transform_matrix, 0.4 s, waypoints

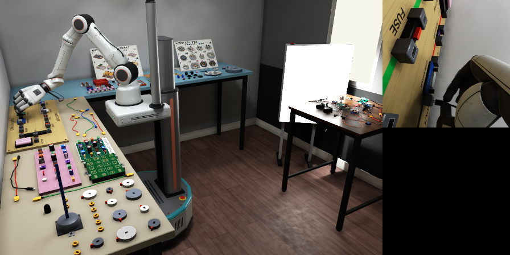R 670 -226 909, 78 -23 -58, 38 91 15, 0, tips 24 53 155, 26 78 157, 9 62 100, -14 57 90, -30 56 81. Base. Camera 519 1767 1516, -41 -83 -39, -89 45 -2
matrix: -0.500 0.377 0.780 0.670 0.336 0.914 -0.226 -0.226 -0.798 0.149 -0.584 0.909; gripper: 0.000; thumb: 0.024 0.053 0.155; index: 0.026 0.078 0.157; middle: 0.009 0.062 0.100; ring: -0.014 0.057 0.090; little: -0.030 0.056 0.081
base: 0.000 0.000 0.000

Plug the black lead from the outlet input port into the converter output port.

matrix: -0.501 0.379 0.778 0.669 0.337 0.914 -0.228 -0.225 -0.797 0.148 -0.586 0.898; thumb: 0.027 0.072 0.145; index: 0.030 0.061 0.146; middle: 0.009 0.062 0.093; ring: -0.014 0.058 0.083; little: -0.030 0.058 0.075
